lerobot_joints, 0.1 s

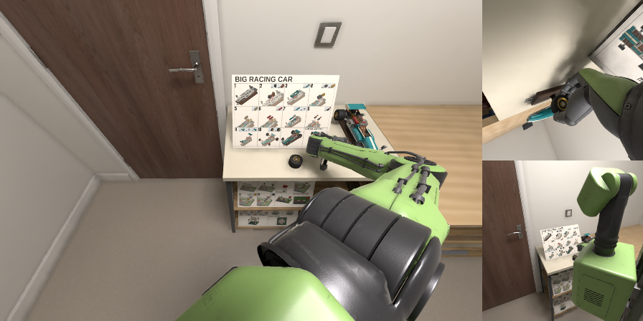R joints -24 66 84 -85 -7, 215 -728 54, -66 -75 1, 58 -52 -62, 35, tips 15 21 124, 23 71 125, 7 72 125, -10 43 56. Torso joints 659. Base. Head -38 52. Camera 110 -45 607, 48 -38 -79, -61 -79 0
{"j1.pos": -23.6, "j2.pos": 66.0, "j3.pos": 84.0, "j4.pos": -84.6, "j5.pos": -7.1, "grip.pos": 36, "thumb_x.pos": 14.9, "thumb_y.pos": 21.3, "thumb_z.pos": 124.2, "index_x.pos": 23.1, "index_y.pos": 71.0, "index_z.pos": 125.2, "middle_x.pos": 6.9, "middle_y.pos": 71.5, "middle_z.pos": 124.5, "ring_x.pos": -10.0, "ring_y.pos": 42.8, "ring_z.pos": 55.6, "t1.pos": 658.8, "forward.pos": 0.0, "left.pos": 0.0, "turn_left.pos": 0.0, "pan.pos": -37.9, "tilt.pos": 52.1}

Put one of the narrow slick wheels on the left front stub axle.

{"j1.pos": -24.7, "j2.pos": 66.5, "j3.pos": 82.9, "j4.pos": -83.2, "j5.pos": -5.8, "grip.pos": 21, "thumb_x.pos": 19.6, "thumb_y.pos": 63.4, "thumb_z.pos": 106.3, "index_x.pos": 21.1, "index_y.pos": 47.7, "index_z.pos": 117.6, "middle_x.pos": 6.1, "middle_y.pos": 52.5, "middle_z.pos": 117.6, "ring_x.pos": -9.9, "ring_y.pos": 42.4, "ring_z.pos": 55.8, "t1.pos": 658.8, "forward.pos": 0.1, "left.pos": 0.0, "turn_left.pos": 0.0, "pan.pos": -37.9, "tilt.pos": 52.1}
